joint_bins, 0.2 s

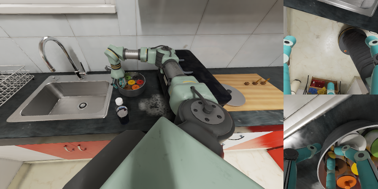R joints 84 50 -85 87 -129 109 -73, 540 -337 65, 0 0 -100, -26 -97 0, 26, tips 0 -30 146, 15 9 147, -14 9 147. L joints 136 22 -113 61 -103 137 -105, 521 191 435, 0 0 -100, 0 -100 0, 142, tips 0 82 147, 71 -41 147, -71 -41 147. Torso joints 347. Base. Head -48 48. Camera 79 -60 539, 45 -50 -75, -74 -67 0

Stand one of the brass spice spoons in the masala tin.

138 129 127 134 129 139 129 83 128 128 128 134 131 128 123 130 128 126 131 131 135 128 124 135 255 128 128 128 128 128 128 128 128 128 134 128 128 128 128 128
